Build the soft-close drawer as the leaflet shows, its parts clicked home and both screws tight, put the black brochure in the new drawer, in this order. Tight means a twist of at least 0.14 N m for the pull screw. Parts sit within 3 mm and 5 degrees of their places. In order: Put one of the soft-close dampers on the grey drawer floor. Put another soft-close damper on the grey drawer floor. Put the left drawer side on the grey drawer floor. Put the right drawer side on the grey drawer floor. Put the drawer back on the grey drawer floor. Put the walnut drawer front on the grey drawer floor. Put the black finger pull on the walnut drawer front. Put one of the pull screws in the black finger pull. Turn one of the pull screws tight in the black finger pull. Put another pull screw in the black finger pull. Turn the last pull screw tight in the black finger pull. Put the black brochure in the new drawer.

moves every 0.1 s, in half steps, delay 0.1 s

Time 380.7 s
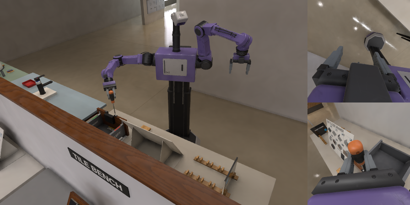C534 R412705576524549416404500473033e408688705 L632668571500600500403500524094e581610637

R453474526500530500500
R430480541500542500500
R414486554501552498500e524514548
R411490555501554498500
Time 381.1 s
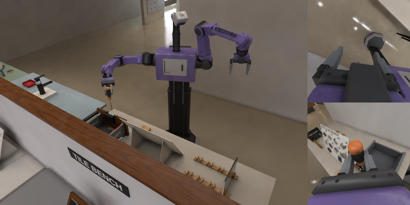C534 R403701581507549413400500492033e411691711 L632668571500600500403500524094e581610637

R426500544500546500500
R450510529500532500500
R472524517500518500500
R486532509500510500500
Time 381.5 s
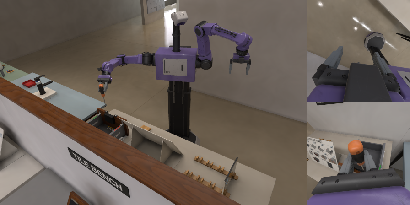C534 R390701588485549414402501518033e414692716 L632668571500600500403500524094e581610637

R494524504
hold
hold
R502500501
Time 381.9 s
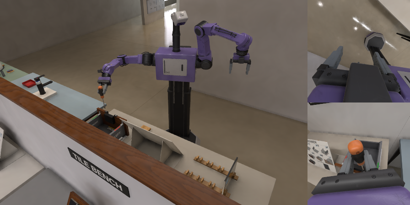C534 R389705589482549415402500520033e415693717 L632668571500600500403500524094e581610637

hold
hold
R500500500
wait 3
R500510504500504500500
R500520511498510499500
R502526512498510499500
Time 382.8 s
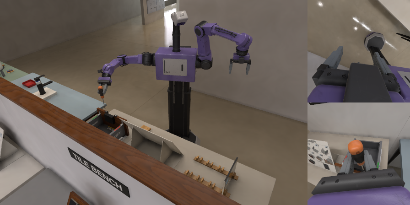C534 R389706590481549415402500522033e415693718 L632668571500600500403500524094e581610637

R503524508497508501500
R500516504
hold
R500502500
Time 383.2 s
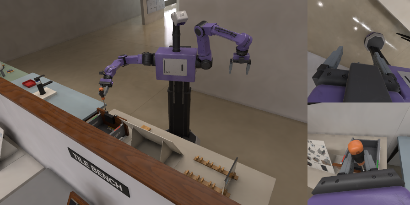C534 R389710591477548415403500526033e416694720 L632668571500600500403500524094e581610637

hold
hold
hold
R502502501501500498500
R502508501
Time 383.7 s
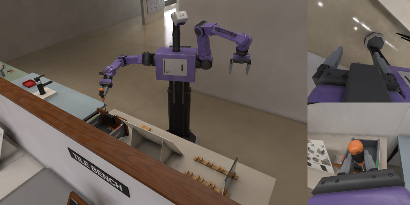C534 R389710591477548415403500526033e416694720 L632668571500600500403500524094e581610637

R500514500
R500516500500502500500
R500512500500510500500
R499506502500520500500
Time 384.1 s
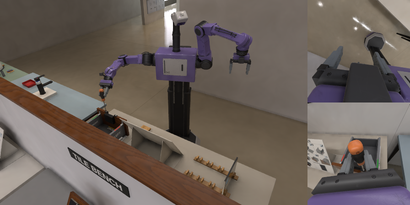C534 R389712591476548416404501528033e416695720 L632668571500600500403500524094e581610637

R499504502500528500500
R498502499503532499500
R498502499503532499500
R497502501501532498500
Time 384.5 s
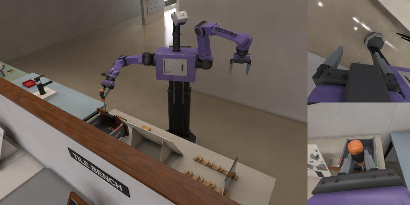C534 R389712591461549422411500545033e415695717 L632668571500600500403500524094e581610637

R497502501500532500500
R497502501500532500500
R497502501498532499500
R497502501499532497500
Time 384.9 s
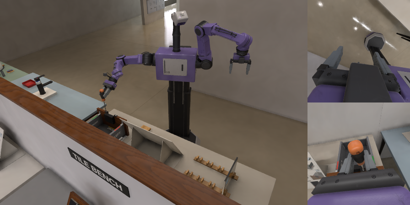C534 R389712591447548431421500561033e412693713 L633668571500600500403500524094e581610637

R497502501498534499500
R497502501501532498500
R497502501500522500500
hold
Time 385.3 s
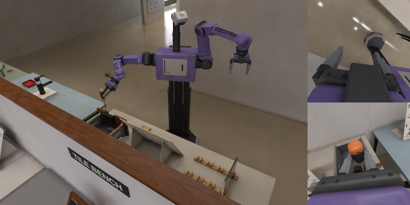C534 R389712591436548440432500573033e409689707 L632668571500600500403500524094e581610637

hold
hold
R497498501501500498500
R497494501501494498500
R500486500
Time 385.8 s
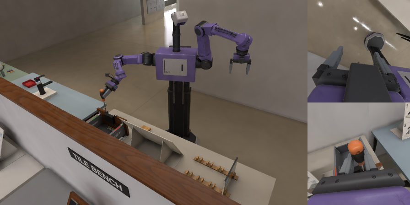C534 R389712591436548440432501573033e409689707 L632668571500600500403500524094e581610637

R502478501
R504476501499498502500
hold
hold
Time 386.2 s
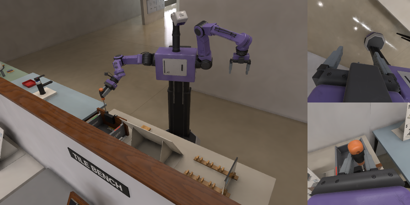C534 R389709591438549439430501571033e409690708 L632668571500600500403500524094e581610637

R498500499
hold
hold
hold
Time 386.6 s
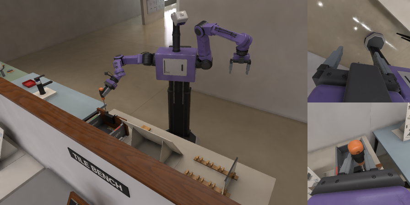C534 R389709591438549438430501571033e409690708 L632668571500600500403500524094e581610637

hold
hold
hold
R500478500
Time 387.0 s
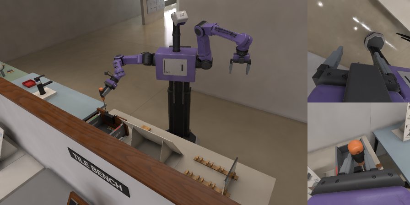C534 R389709591438548438430501571033e409690708 L632668571500600500403500524094e581610637

R502460501503498499500
R500456500506494496500
R500470500513490490500
R496490500520482482500
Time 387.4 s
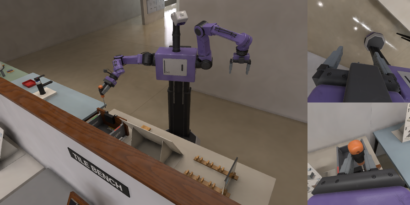C534 R389703591441552438428500569033e409689707 L632668571500600500403500524094e581610637

R496506500529472475500
R495518502537466472500
R497518503540464471500
R499512504535470477500
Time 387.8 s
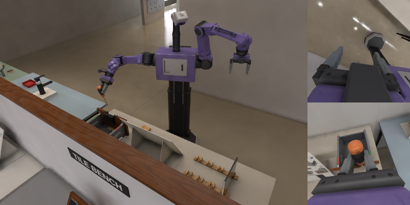C534 R388705592463573443416500555033e408687704 L632668571500600500403500524094e581610637

R499508504526476483500
R501504503516486491500
hold
hold
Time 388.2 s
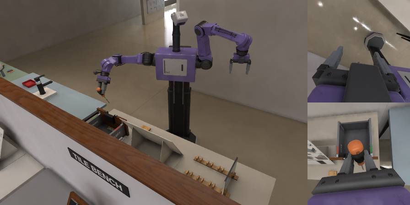C534 R388706592475582449411500545033e406685701 L632668571500600500403500524094e581610637

hold
R500500500
hold
R498502499
R498502499
hold
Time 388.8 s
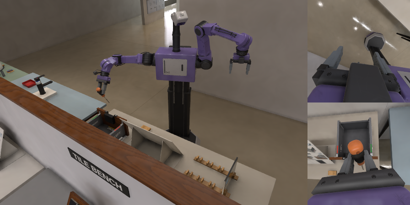C534 R387707592474582449411500545033e406684701 L632668571500600500403500524094e581610637

hold
hold
B502500502
B509500509
B520500520
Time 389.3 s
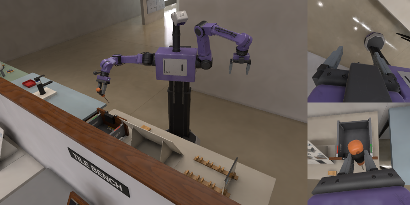C534 R387707591475582449411500545033e406685699 L632668571500600499403500524094e581610636

R500502494 L500502494 B531501533
R501504487 B540502544
L502504490 B549503552
R504500493 B557503557
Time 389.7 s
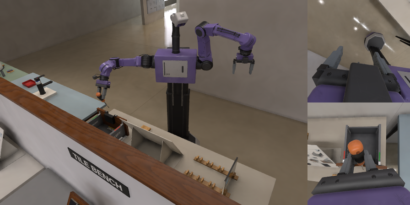C534 R394707563480582447407500536033e402684668 L640667567500600499401500514094e583610626

L504502500 B563504562
R504500498 B567504567
B570505570
L504502498 B571505571
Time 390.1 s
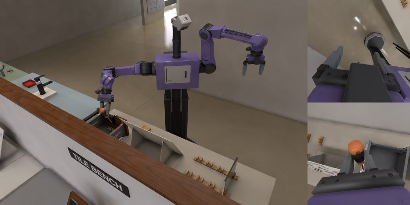C534 R415707512490582444402500518033e403684614 L656667562500600499400500496094e589610608

R504498498 B570505570
B568504566
B564504563
B558504558
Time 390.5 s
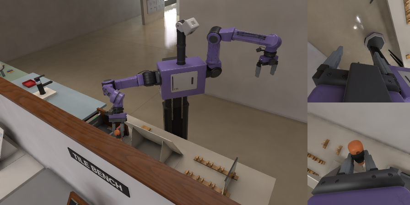C534 R448707461501582443400500498033e416684560 L674668558500600500403500476094e599610591

B551503551
R499496506 B542502540
R497496507 L499498506 B533502531
B523501522
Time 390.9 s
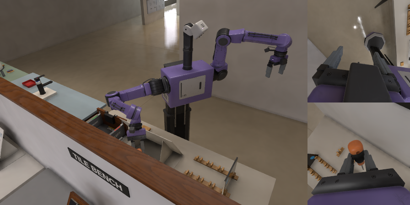C534 R477707430509582444401500484033e429684527 L687668558500600500407500462094e607610581

R494496509 L496498505 B512501511
L495498503
hold
R496496505
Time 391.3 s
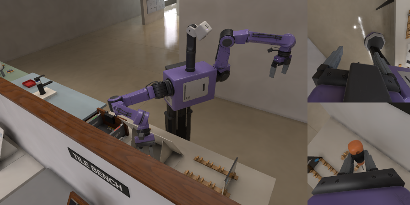C534 R483707425511582444402500481033e431685523 L690668558500600500408500460094e608610579

hold
hold
hold
hold
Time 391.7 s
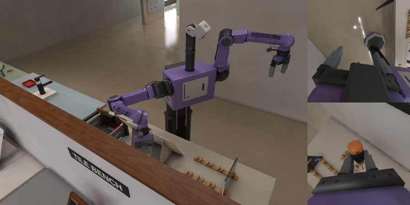C534 R483707425511582444402500481033e431685523 L690668559500600500409500460094e608610580

hold
hold
hold
hold
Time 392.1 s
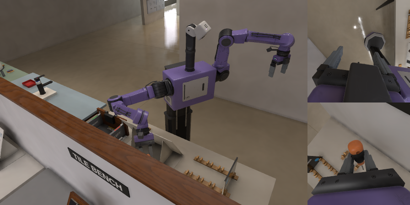C534 R483707425511582444402500481033e431685523 L689668559500600499409500459094e608610580

R498524501511492503500 B500500500
R497550502522484506500
R492586502534476510500
R490608503543468514500
